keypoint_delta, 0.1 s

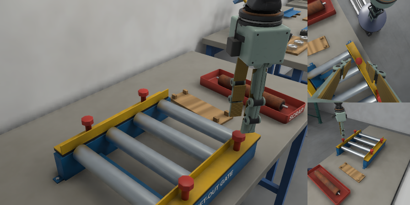R 222 410 625, 0 100 0, 17 0 -99, 64. Base. Camera 611, 0 51 86, 100 1 0

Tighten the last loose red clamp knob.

R499445500496500533508500467 B500500500
